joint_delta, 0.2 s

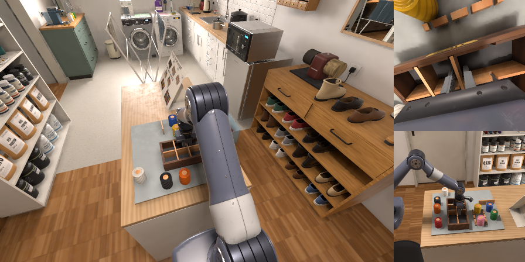R joints -1 57 71 0 53 1, 598 9 48, 0 0 -100, -1 -100 0, 21. Torso joints 580. Base. Camera 20 130 749, 68 -21 -70, -29 -96 0

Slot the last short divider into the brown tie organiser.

R500500499500501500501 B500500500
